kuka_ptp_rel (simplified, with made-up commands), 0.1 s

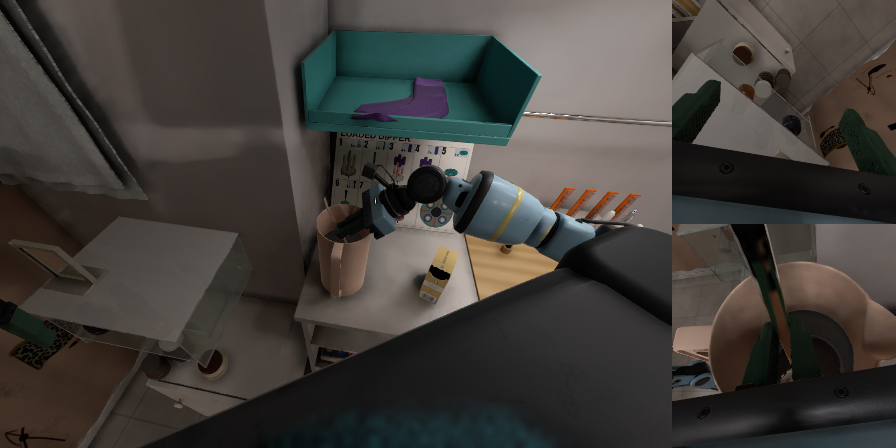R joints 48 57 -46 108 93 -53 146, 466 -193 210, 29 72 -63, 92 -40 -3, 12. L joints 83 70 -67 119 -90 101 -131, 368 348 281, 0 0 -100, 0 100 0, 110. Torso joints 515. Base. Camera 90 -30 642, 65 -26 -71, -37 -93 0

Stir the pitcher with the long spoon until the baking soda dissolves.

R: PTP_REL {A1 0.07, A2 -0.03, A3 -0.22, A4 -0.31, A5 0.11, A6 1.56, A7 -1.52}
R: GRIP(0.4)
L: PTP_REL {A1 0.14, A2 0.06, A3 0.10, A4 0.13, A5 0.07, A6 0.07, A7 0.07}
